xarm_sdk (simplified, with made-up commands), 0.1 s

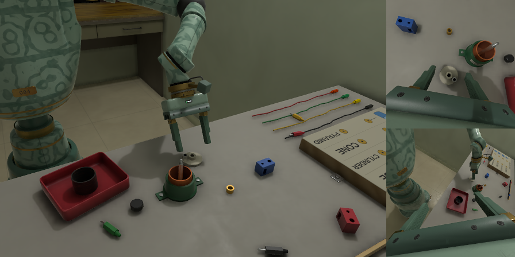R 435 -83 294, -19 72 -66, 72 56 40, 110. L 523 336 59, 51 -2 -86, -5 -100 -1, 70. Base. Camera 1016 7 484, -70 46 -54, 52 85 5
right.set_servo_cartesian([435.3, -83.4, 293.7, 148.6, -39.0, 148.8])
right.set_gripper_position(850)
left.set_servo_cartesian([523.3, 336.1, 58.6, -179.4, -30.4, -3.2])
left.set_gripper_position(542)
base.move(0.0, 0.0, 0.0)

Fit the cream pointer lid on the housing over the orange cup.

right.set_servo_cartesian([435.3, -83.7, 293.8, 148.5, -39.0, 148.9])
left.set_servo_cartesian([523.0, 335.4, 48.0, -179.3, -30.3, -2.7])
left.set_gripper_position(565)
base.move(-0.1, -0.1, 0.0)
